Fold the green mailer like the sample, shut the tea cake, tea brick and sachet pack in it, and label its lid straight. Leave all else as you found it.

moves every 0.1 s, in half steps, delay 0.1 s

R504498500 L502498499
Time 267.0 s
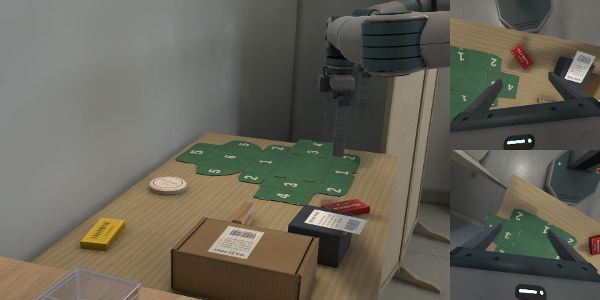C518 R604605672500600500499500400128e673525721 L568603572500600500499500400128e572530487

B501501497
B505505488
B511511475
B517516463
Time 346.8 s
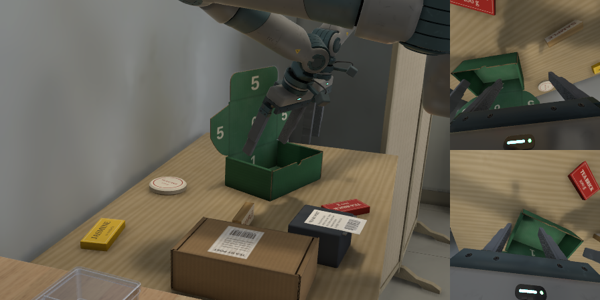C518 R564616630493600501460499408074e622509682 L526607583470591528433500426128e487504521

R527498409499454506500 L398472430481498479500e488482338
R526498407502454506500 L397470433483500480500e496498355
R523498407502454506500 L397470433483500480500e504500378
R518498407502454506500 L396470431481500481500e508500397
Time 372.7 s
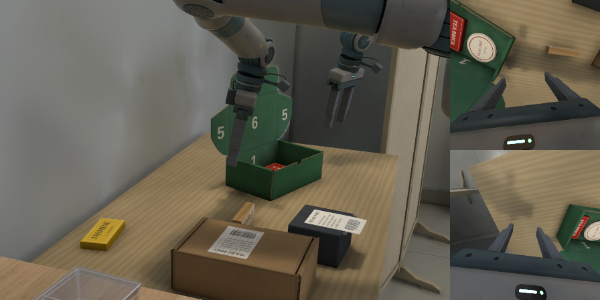C518 R588615672487598512434500425064e671512685 L507615583482598501498501400108e492510511

L428498425498450501500
L427498428498450501500
L425498432500450500497
L423498433500450500500
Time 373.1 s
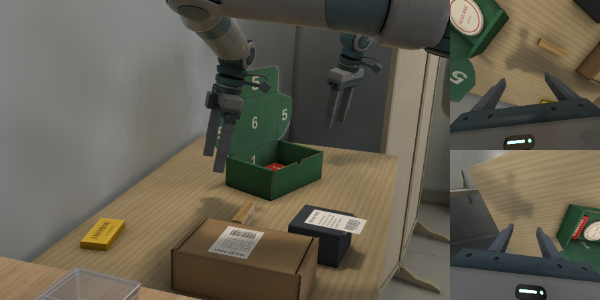C518 R588615672487598512434500425064e670512685 L493615569483598495530500405107e490510496

L421498437500450500497
L419498438500450500500e498504461
L419498441500452500497
L417498442500452500500
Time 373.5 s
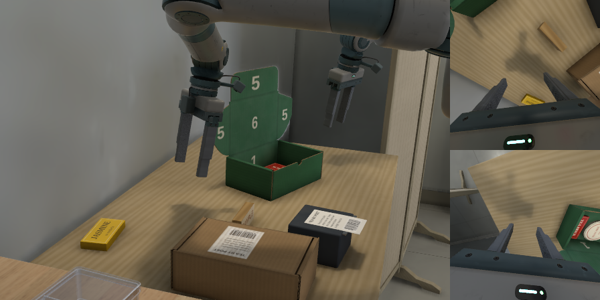C518 R588615672487598512434500425064e670511685 L482615560485599491553500415102e490511489

L417498442498452501497
L417498442498450501500
L417498442499450503497
L418498443501450502500
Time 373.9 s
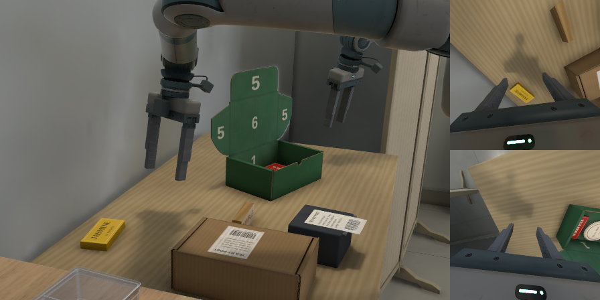C518 R588615672487598512434500425064e670511685 L468615550489598487574499433096e490512483

L418498443501452502497
L418498443500452500500
L418498443500452500496e499512503
L418498443498450501500e499514510
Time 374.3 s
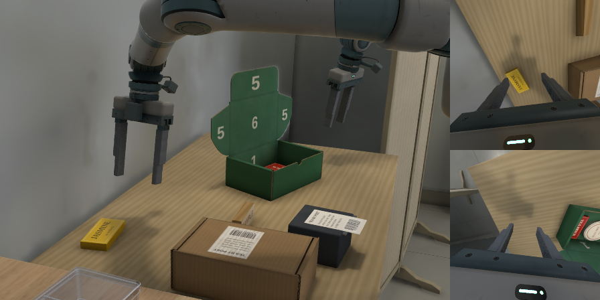C518 R588615672487598512434500425064e670511685 L454615541493599484590499457090e490514480

L423498447499454503500e498510516
L446496464499466503500e498512516
L471496481
hold
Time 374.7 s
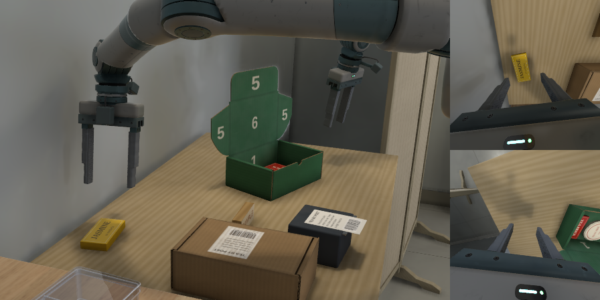C518 R588615672487598512434500425064e670511685 L441615532498598483598499482086e490516480

hold
hold
hold
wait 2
L504498500
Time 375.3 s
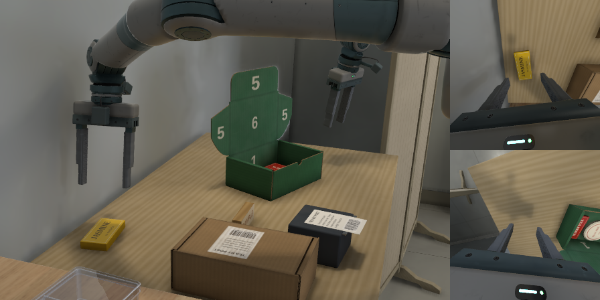C518 R588615672487598512434500425064e670512685 L440615532497598482599500485086e490516480

L506498501
hold
hold
hold
L498530497
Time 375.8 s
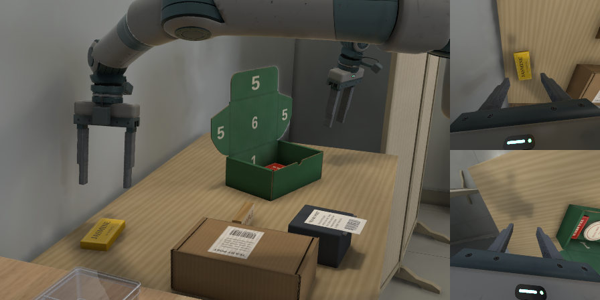C518 R588615672487598512434500425064e670512685 L440615532497598482599500485086e490516480

L496564493500502500500
L495590492
L493598493
L497600495
